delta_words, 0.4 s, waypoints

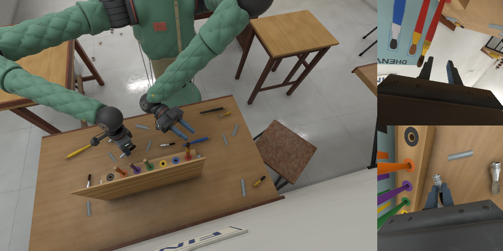R -275 750 252, 2 97 -26, -70 20 68, 12. L -3 641 288, 76 10 -64, 61 20 76, 34. Base. Camera 807, 0 89 45, 100 0 0

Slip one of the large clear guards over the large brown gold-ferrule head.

R left 4 up 36 near 14 tipnear 10 cw 20 tipright 16 close 12 L right 42 down 8 away 14 tipnear 6 ccw 12 tipleft 23 B500500500
